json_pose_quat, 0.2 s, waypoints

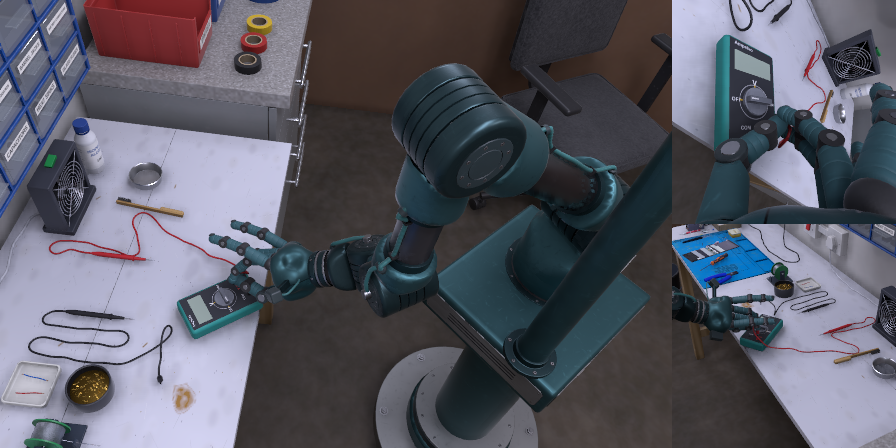R 347 479 823, 69 55 -47, 63 -13 77, 0, tips 0 -6 144, 35 84 142, 12 1 147, -12 2 147, -35 84 142. Camera -127 763 1654, 43 -46 -77, -64 -76 9
{"arm": {"position": [0.347, 0.479, 0.823], "rotation": [0.095, 0.556, 0.653, 0.505], "gripper": 0.000, "thumb": [0.000, -0.006, 0.144], "index": [0.035, 0.084, 0.142], "middle": [0.012, 0.001, 0.147], "ring": [-0.012, 0.002, 0.147], "little": [-0.035, 0.084, 0.142]}}

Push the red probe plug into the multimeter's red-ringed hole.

{"arm": {"position": [0.347, 0.479, 0.820], "thumb": [0.000, 0.000, 0.142], "index": [0.035, 0.089, 0.140], "middle": [0.012, -0.005, 0.144], "ring": [-0.012, -0.003, 0.145], "little": [-0.035, 0.090, 0.139]}}
